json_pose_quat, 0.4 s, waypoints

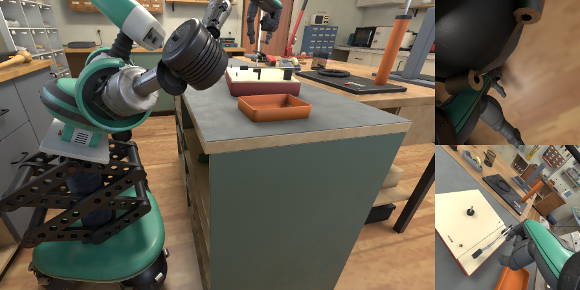R 564 -255 1036, -1 1 -100, 100 -2 -1, 22, tips 15 21 125, 15 72 126, 7 44 74, -10 40 66, -21 39 59. L 183 356 70, 11 74 -67, 10 66 75, 96, tips 17 37 107, 22 -130 107, 4 -74 125, -13 -131 104, -30 -124 85. Base. Camera 140 -853 1057, 38 80 -47, 90 -43 1
{"right": {"position": [0.564, -0.255, 1.036], "rotation": [0.007, -0.714, -0.700, -0.002], "gripper": 0.022, "thumb": [0.015, 0.021, 0.125], "index": [0.015, 0.072, 0.126], "middle": [0.007, 0.044, 0.074], "ring": [-0.010, 0.040, 0.066], "little": [-0.021, 0.039, 0.059]}, "left": {"position": [0.183, 0.356, 0.070], "rotation": [0.030, 0.071, 0.910, 0.408], "gripper": 0.096, "thumb": [0.017, 0.037, 0.107], "index": [0.022, -0.130, 0.107], "middle": [0.004, -0.074, 0.125], "ring": [-0.013, -0.131, 0.104], "little": [-0.030, -0.124, 0.085]}, "base": [0.000, 0.000, 0.000]}

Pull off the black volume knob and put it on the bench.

{"right": {"position": [0.563, -0.256, 1.036], "gripper": 0.021, "index": [0.015, 0.073, 0.126]}, "left": {"position": [0.181, 0.357, 0.075], "rotation": [0.027, 0.072, 0.908, 0.411], "thumb": [0.017, 0.037, 0.106], "index": [0.021, -0.130, 0.107], "middle": [0.004, -0.075, 0.125], "ring": [-0.012, -0.131, 0.104], "little": [-0.031, -0.125, 0.083]}}
